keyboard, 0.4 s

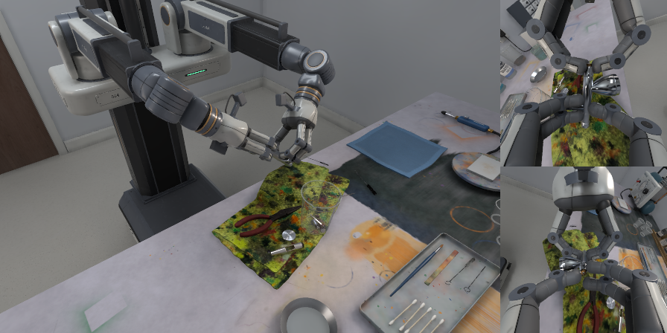R 24 415 568, 71 67 23, 60 -40 -70, 3, tips 0 -11 129, 12 11 131, -12 6 129. L 59 442 575, -40 60 -69, -58 42 70, 5, tips 0 15 130, 12 -7 131, -12 -7 131. Camera 543, -2 62 78, 100 3 0

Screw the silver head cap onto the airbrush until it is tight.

R> f1 w2 i10 e10 j3 x3 L> x5
